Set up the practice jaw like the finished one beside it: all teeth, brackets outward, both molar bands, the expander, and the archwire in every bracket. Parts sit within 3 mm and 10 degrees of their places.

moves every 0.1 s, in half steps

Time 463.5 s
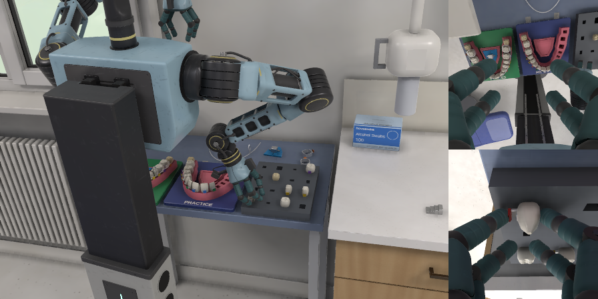C530 R505716544543590489525500597025t518480631i519522631m481512630r481488629e545628535 L455610615500600500593500462050t519533631i519467631m481467631r481533631e381576610

R495448502500494500500m500485493r500514493
R482430513500482500500t500508498i500487497m500497499r500503499
R462424526500462500500t500507498i500488497m500501501r500499501
R437436547500436500500t500508498i500486496m500499500r500501500
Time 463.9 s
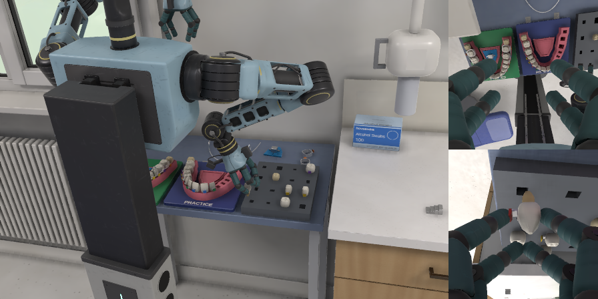C530 R502706547543590495512500599025t518481631i519522631m481507628r481492628e546624536 L455610615500600500593500462050t519533631i519467631m481467631r481533631e381576610

R413460566501412498500t500510497i500483494m500496498r500504498
R399484575499398497500t500512496i500481493m500494497r500506497
R396502576501396498500t500513495i500479492m500492496r500508496
R410512564500412500500t500514495i500477491m500491495r500509496e433494564
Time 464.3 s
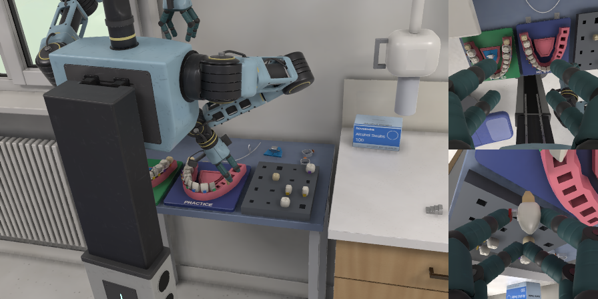C530 R486703560540590519458500591024t518481631i519522631m481506627r481494627e535622551 L454610615500600500593500462050t519533631i519467631m481467631r481533631e381576610

R434522546500434500500e451504539
R460522528499458502500e471506519
R481518512m500492496e486502510
Re497498503
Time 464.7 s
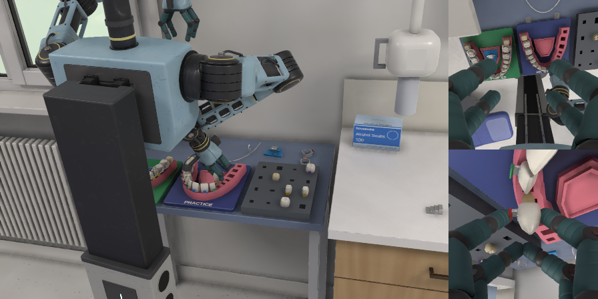C530 R479706565535590527438500578024t518481631i519522631m481505627r481494627e528623556 L454610615500600500593500462050t519533631i519467631m481467631r481533631e381576610

Rt500509497i500484494m500498499r500503499
Rt500506499i500489497m500503501r500497501
hold
Rr500498501
